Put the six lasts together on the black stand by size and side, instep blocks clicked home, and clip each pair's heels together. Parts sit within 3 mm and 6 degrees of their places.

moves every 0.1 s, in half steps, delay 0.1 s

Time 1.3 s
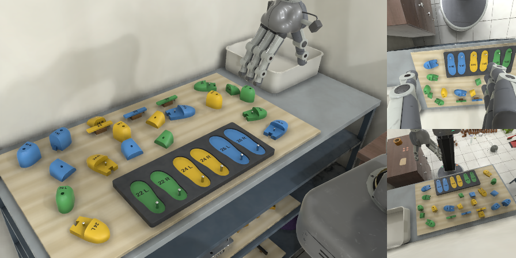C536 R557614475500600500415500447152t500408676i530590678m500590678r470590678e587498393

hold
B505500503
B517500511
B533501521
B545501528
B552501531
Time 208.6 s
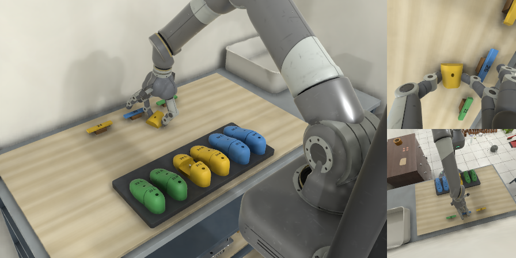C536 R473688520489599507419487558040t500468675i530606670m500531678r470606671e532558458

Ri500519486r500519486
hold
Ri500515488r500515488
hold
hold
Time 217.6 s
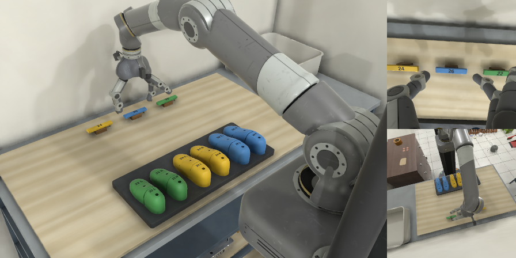C536 R452678527499600501576500565101t500437675i530625657m500561678r470625656e508576451

R500542500
R500536500
R500522500
hold
hold
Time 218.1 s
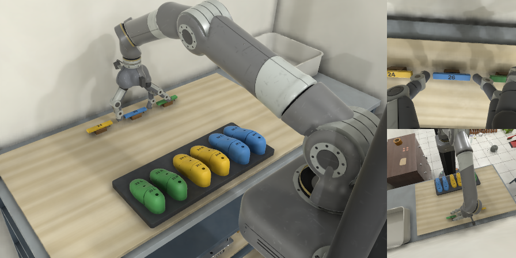C536 R452687527499600501576500565101t500437675i530625657m500561678r470625656e507581452

hold
Rt500507500m500494500
Rt500513500m500488500
Rm500488500
Rm500489500
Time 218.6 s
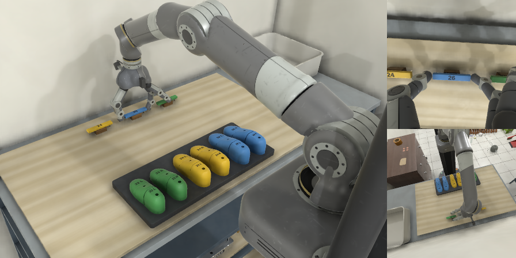C536 R452687527499600501576500565088t500444676i530625657m500555678r470625656e507581452

Rt500498501i500499501m500493500r500498501
Rt500505500i500496504m500482498r500493506
Rt500513499i500492507m500473496r500493506
Rt500516499i500491507m500474496r500492506
R500494498t500521498i500492507m500472496r500492506
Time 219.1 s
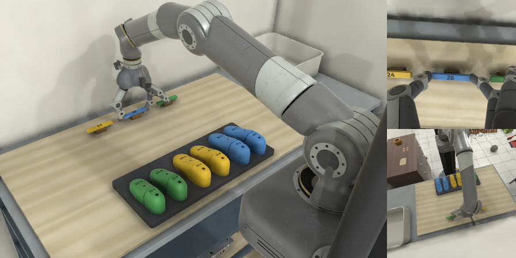C536 R452687527499600501576500565084t500443676i530620661m500551678r470619661e507581452

R502472498i500492506r500492506
R511450494i500492505r500492505
R536440480i500492505m500471495r500492505
R564442465i500493504r500492505e537398475
R582450454i500492504r500492505
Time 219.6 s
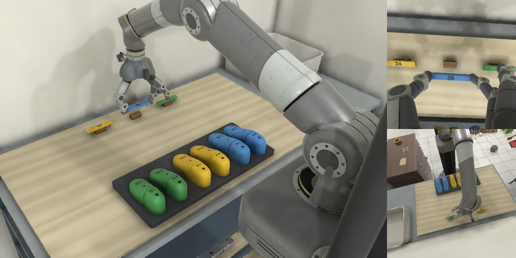C536 R458677524499600501576500565084t500444676i530607670m500551678r470607669e509571449

R593460448i500493504r500492505
R598470445i500493504r500491504
R600472444i500494503
R605476442
R605478442
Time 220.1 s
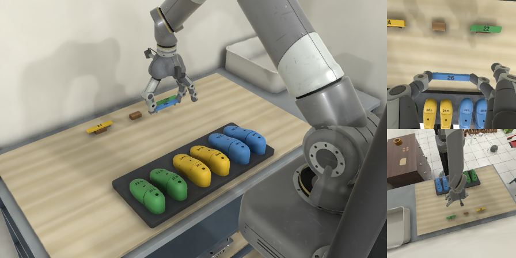C536 R483667510498600502576500565084t500444676i530597675m500551678r470595676e523544439

R605482442498500500500
R605484442
R605488442
R605490442
R605494442500498498500
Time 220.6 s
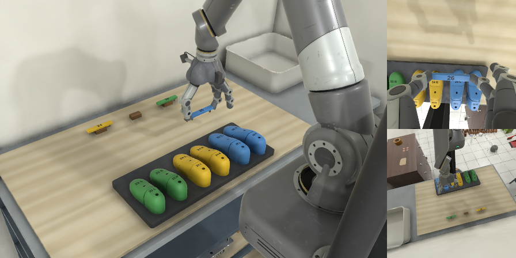C536 R512663494498600502576501565084t500444676i530596676m500551678r470595676e539527427

R604498444
R602504444
R598510445
R584518453
R566526464
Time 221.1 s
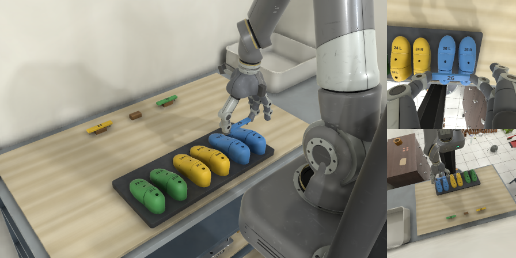C536 R540664479498600502575500566084t500444676i530596676m500551678r470595676e554518416

R538536481
R516538493
R503524496
hold
hold
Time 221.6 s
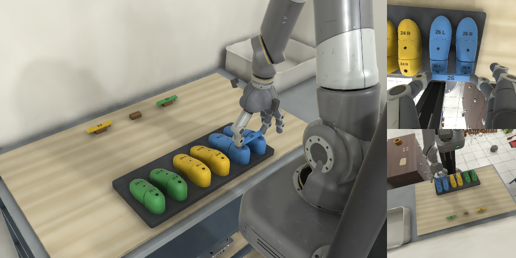C536 R547671475498600502575500566084t500444676i530596676m500551678r470595676e555519419

hold
R500494502
R500490502
hold
R500498500
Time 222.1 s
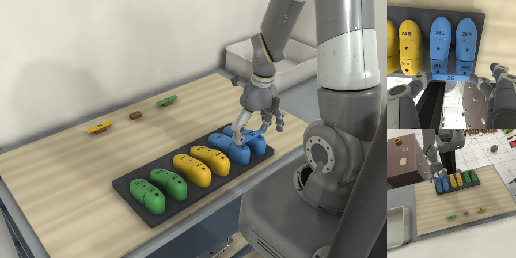C536 R547670475498600502576500566084t500444676i530596676m500551678r470595676e556519419

hold
hold
R502502500
R502506502500500498500
R502510502
R500510500
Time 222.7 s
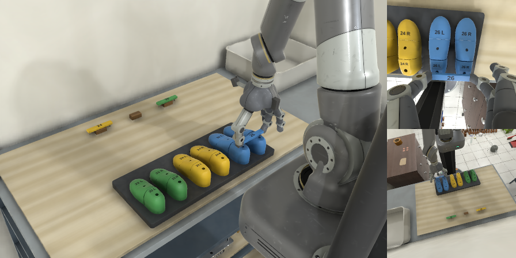C536 R548671475499600502576499566084t500444676i530596676m500551678r470595676e555519419

R500510500
R500510500
R500510500
R500508500
R500506500
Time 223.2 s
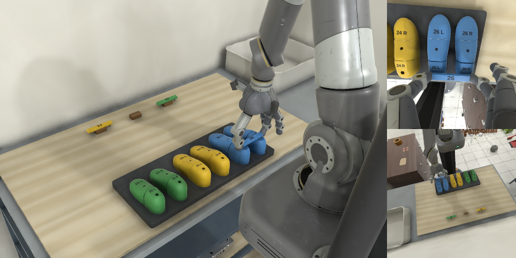C536 R548673475499600502575499566084t500444676i530596676m500551678r470595676e554520422

hold
hold
hold
R500500500
hold
hold
